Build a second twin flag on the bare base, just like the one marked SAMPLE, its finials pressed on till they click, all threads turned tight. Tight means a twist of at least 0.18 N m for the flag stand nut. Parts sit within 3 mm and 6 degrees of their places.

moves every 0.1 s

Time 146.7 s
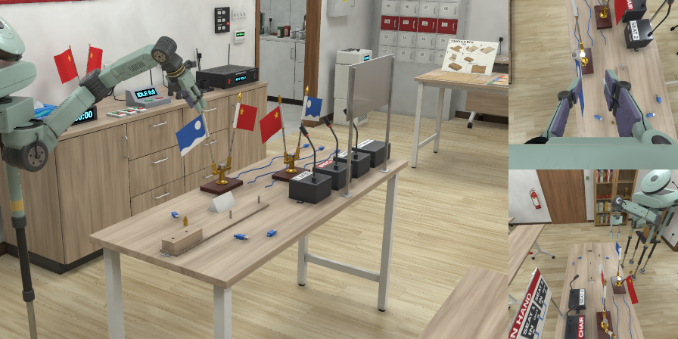C518 R449616796536584541575500434039e358602817

R493530446491513509500
R493536452491512510500
R493541457492512510500
R494546462493510509500
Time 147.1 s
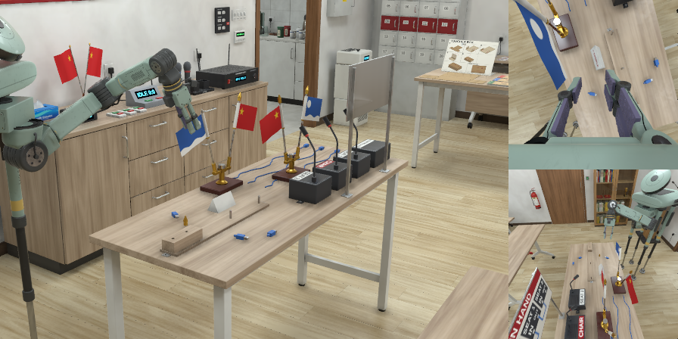C518 R446631775530592524561500421039e366610816

R494551467495508507500
R495555473
R495556480e509529506
R495558483
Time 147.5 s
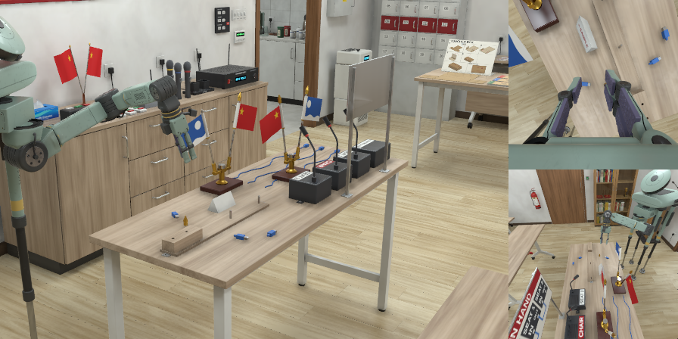C518 R443654763526595518555501417039e371621818

R495557485499500500500
R495558484
R495555482
R495548479
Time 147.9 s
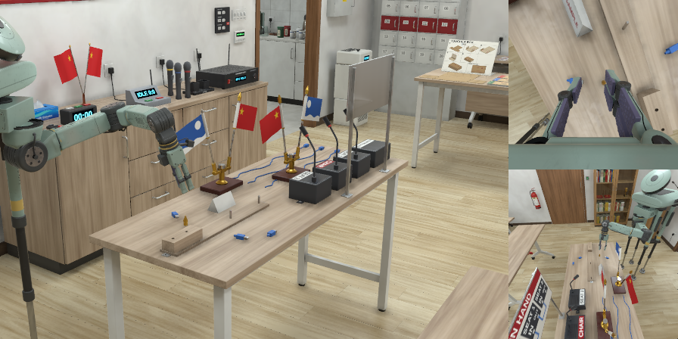C518 R441678756526595518555501417039e374632818

R495539478
R495526482
R497515488
R499506494
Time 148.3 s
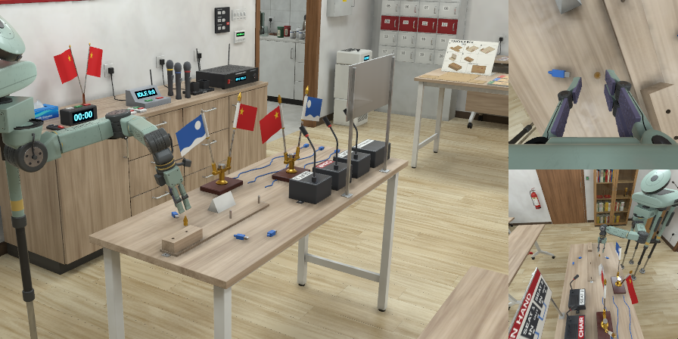C518 R440691748526595518556500417039e378637816

R500502498
hold
hold
hold
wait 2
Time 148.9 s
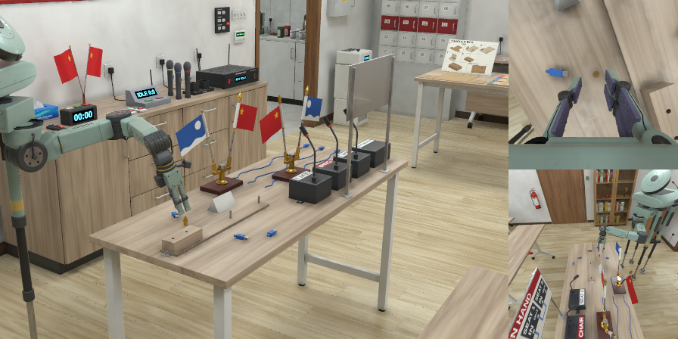C518 R440691748526595517555500417039e378638815

R502506499
R504512498
R506520500
R507525502
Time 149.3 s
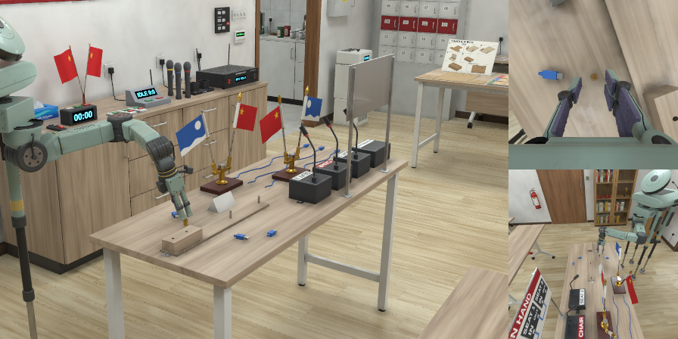C518 R442697748526595517555500417039e379640815

R506522503
R505515502
R502507501
hold
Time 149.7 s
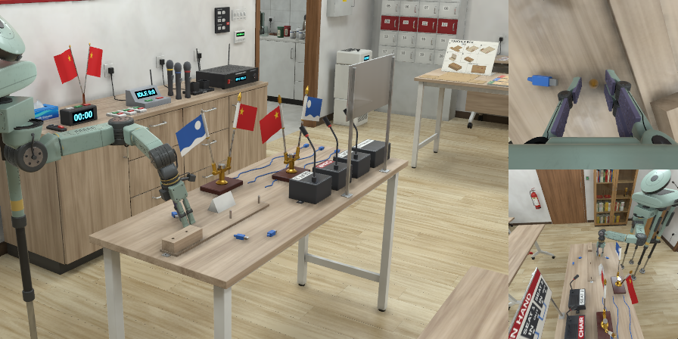C518 R443703748526595517555500417039e380643815

R500500500
hold
R500500500500500500468
hold
hold
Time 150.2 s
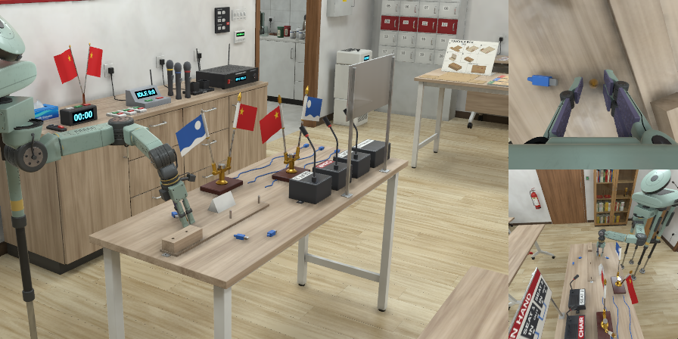C518 R443703749526595517555500417031e379643815

hold
hold
hold
hold
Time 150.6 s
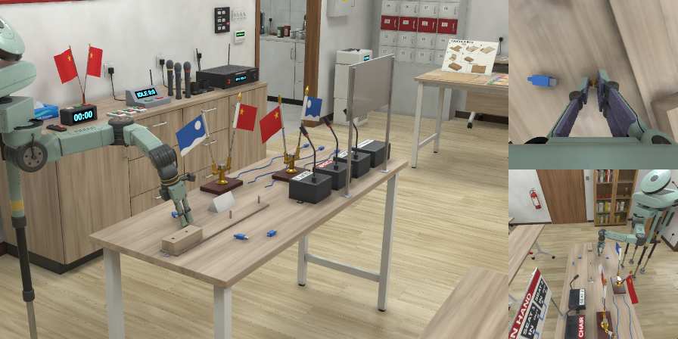C518 R443703749526595517555500417013e379643815

hold
hold
hold
R500494500
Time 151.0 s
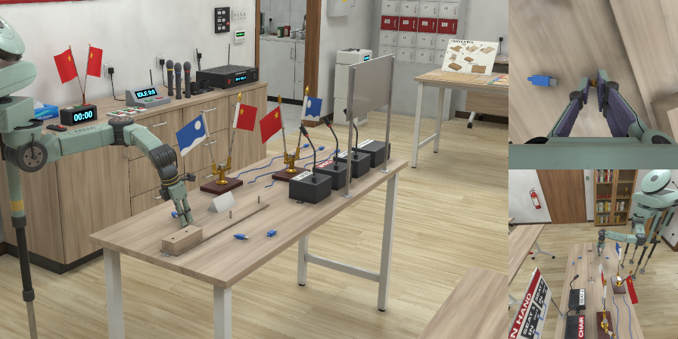C518 R443703749526595517555500417013e379643815

R500487500
R501479502
R502471504
R503460509500502500500e495484503
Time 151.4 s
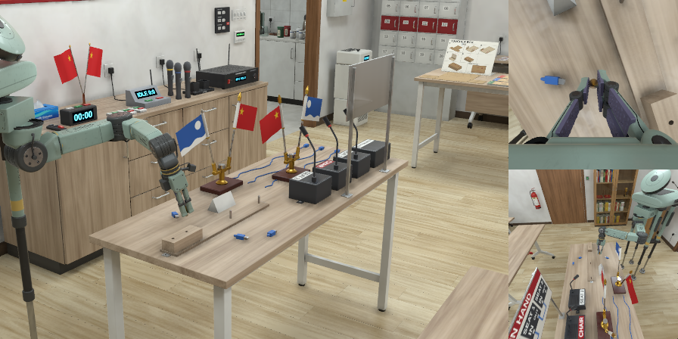C518 R444692750526595517555500416013e379639815

R503451514501504501500e493480504
R503446517503507501500
R502445518504511500500
R502444520505513500500
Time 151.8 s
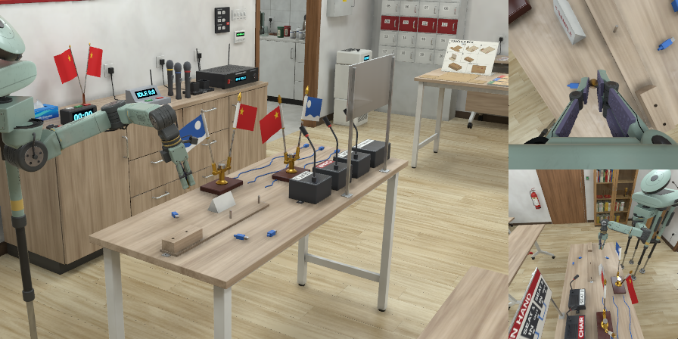C518 R445669757528594517544504410013e375629817

R501445521505514500500
R501446524505514500500
R500448526505514500500
R500451530505514500500
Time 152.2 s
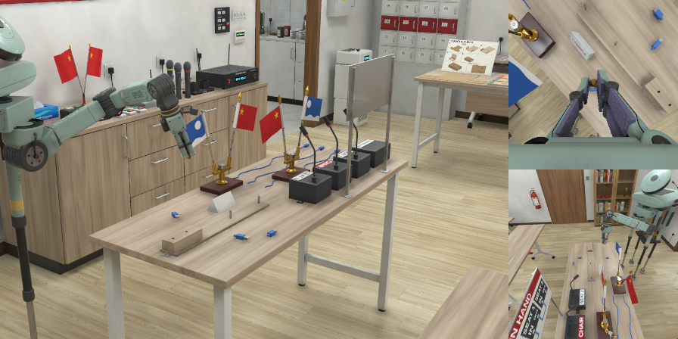C518 R445646768532593518524510403013e368618819

R501453533505514499500e483486507
R501455538505514498500e482489509
R501459541505514498500e482491510
R502464545505514498500
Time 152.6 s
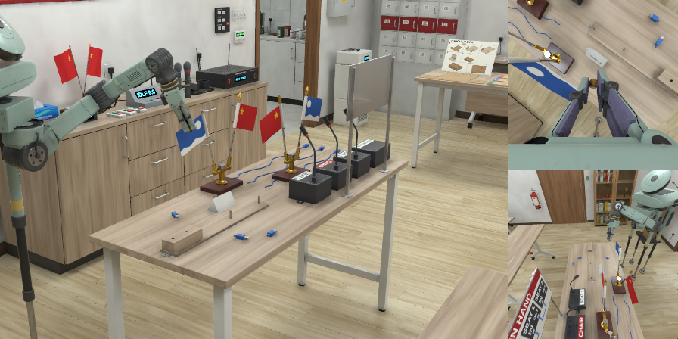C518 R445627784537591517503517401013e360613823

R503468550505514498500
R503474553505514498500
R503479554505513497500
R504486551504510498500
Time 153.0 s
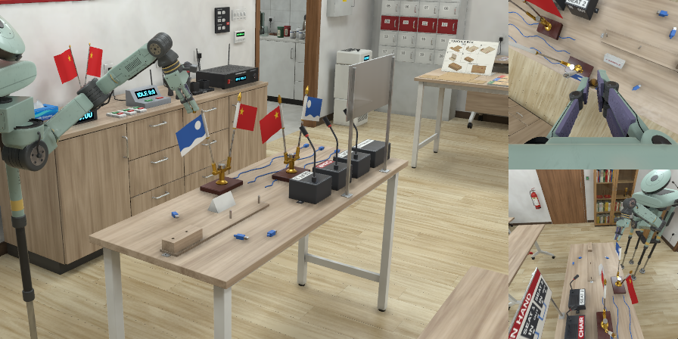C518 R446616807543589514484523404013e352612828

R504491543502506499500
R502496531501503499500
R501498519501501499500
R501499509
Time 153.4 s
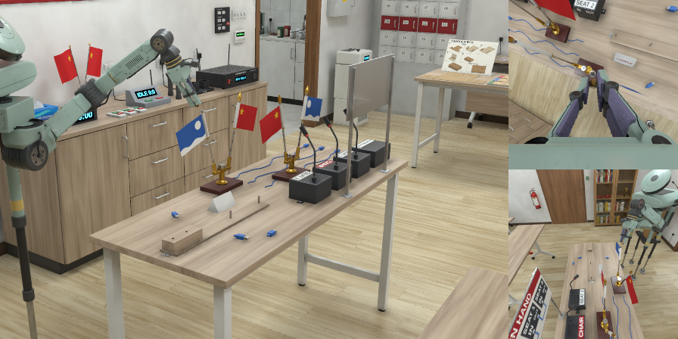C518 R447615819544589514480524405013e349613830

hold
hold
hold
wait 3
R505499498
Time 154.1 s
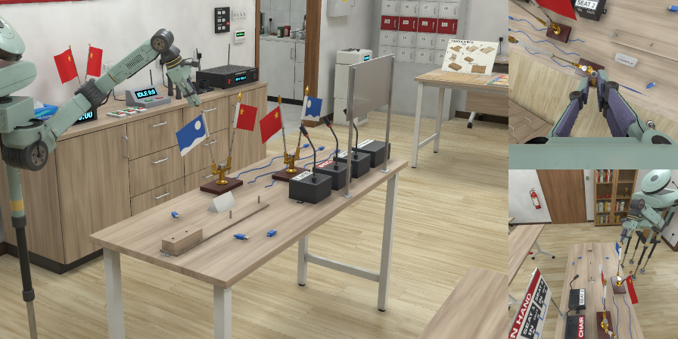C518 R447615819545588514481525405013e349613830

R509499497499500500500
R509503498
R506506500
R503506502
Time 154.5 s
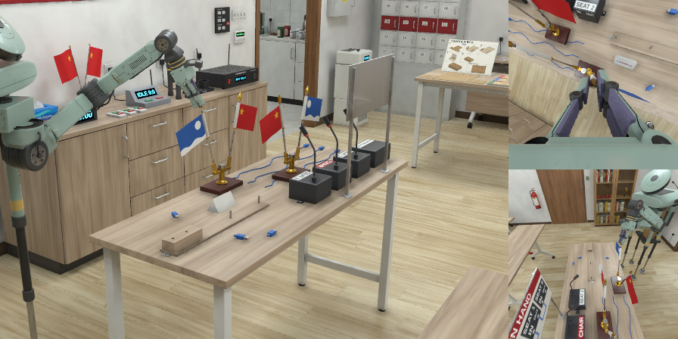C518 R451616818544589513481524405013e352613829

R502505501
R501505501
R500504501
hold
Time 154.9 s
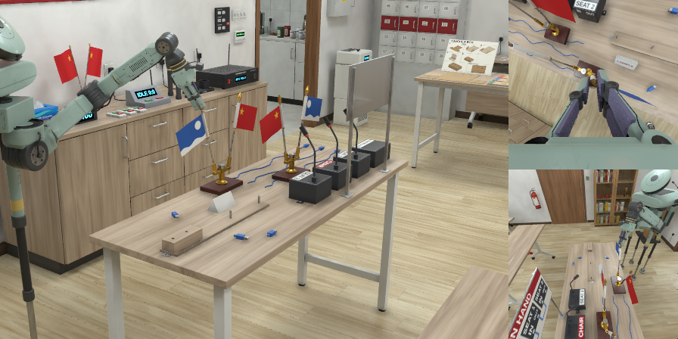C518 R451618819544589513481524405013e351614829

R500500500
hold
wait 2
R500502500
R501505501
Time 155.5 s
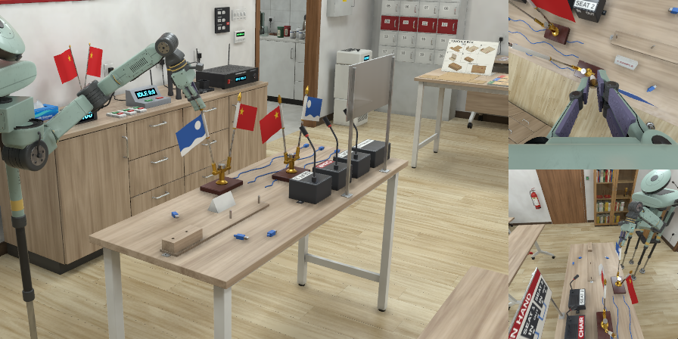C518 R451618819545589513481524405013e351614830

R501507502
R502509502
R502510503
R502511503
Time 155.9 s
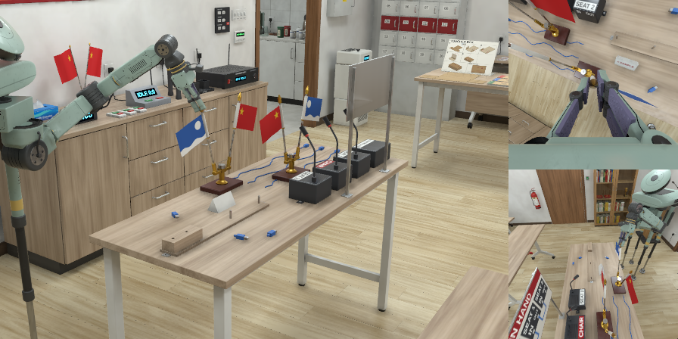C518 R451619819546588513481524405013e351616830

R502511504
R502510503
R502505502
R501500501
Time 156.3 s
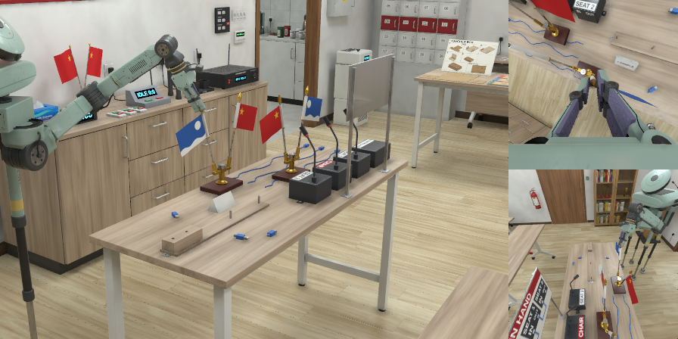C518 R451619819545588513481524405013e351616831

R500496500
R499493499
R499493498
hold
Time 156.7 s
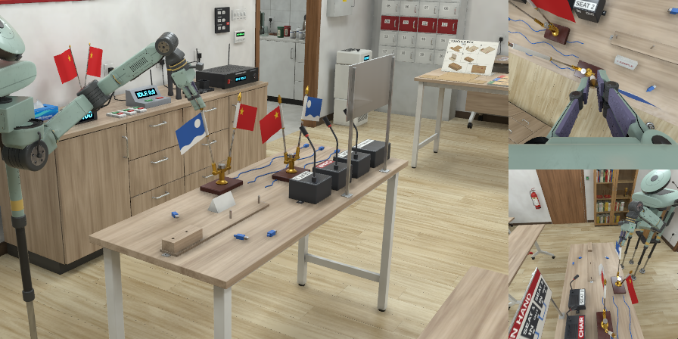C518 R451617819544589513481524405013e351614829

hold
hold
hold
R500502501
R500505501
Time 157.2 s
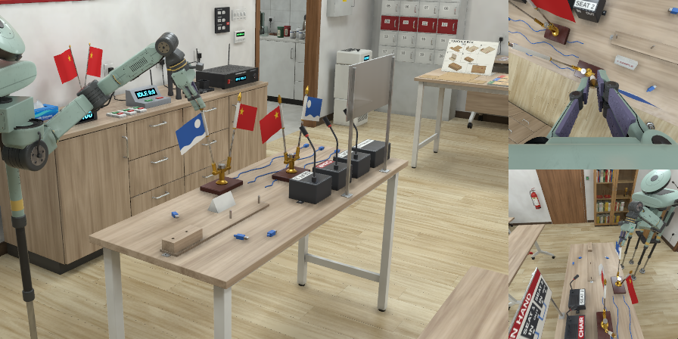C518 R451618819544589513481524405013e351614829

R501507502
R501506502
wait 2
R501503501
hold
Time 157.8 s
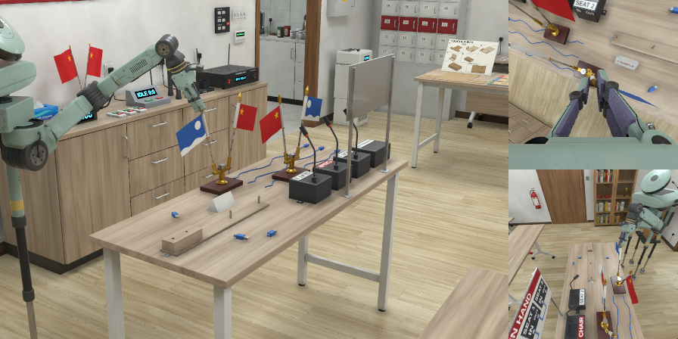C518 R451619819545588513481524405013e351615830

R501503501500500500525
hold
hold
hold
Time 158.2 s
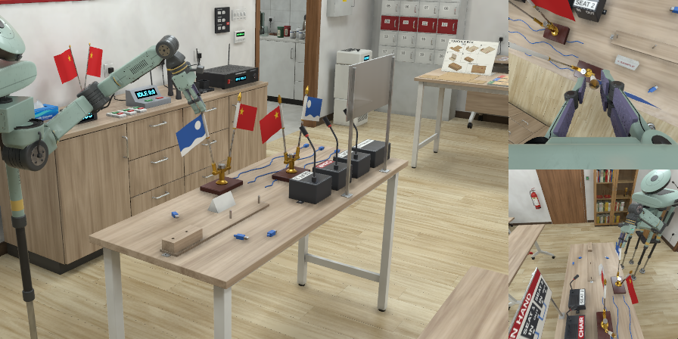C518 R452620820545588513481524405029e351616830

hold
hold
hold
hold
R496494499e502499499
